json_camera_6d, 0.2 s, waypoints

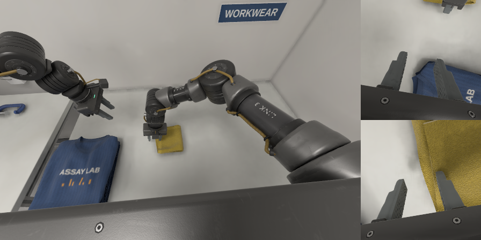R -140 101 720, -17 58 79, 97 -2 22, 45. L -298 -34 558, 25 41 88, 10 89 -45, 41. Base. Head -5 55. Camera 1450, 0 -57 -82
{"right": {"position": [-0.140, 0.101, 0.720], "rotation": [-0.142, -0.812, 0.567, 0.975, -0.015, 0.223], "gripper": 0.045}, "left": {"position": [-0.298, -0.034, 0.558], "rotation": [0.964, -0.197, -0.178, 0.099, 0.888, -0.448], "gripper": 0.041}, "base": [0.000, 0.000, 0.000], "head": [-0.086, 0.961]}

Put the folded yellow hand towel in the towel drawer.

{"right": {"position": [-0.152, 0.103, 0.718], "rotation": [-0.143, -0.809, 0.571, 0.968, 0.007, 0.251], "gripper": 0.045}, "left": {"position": [-0.298, -0.034, 0.558], "rotation": [0.964, -0.197, -0.177, 0.099, 0.888, -0.448], "gripper": 0.041}, "base": [0.000, 0.000, 0.000], "head": [-0.084, 0.960]}
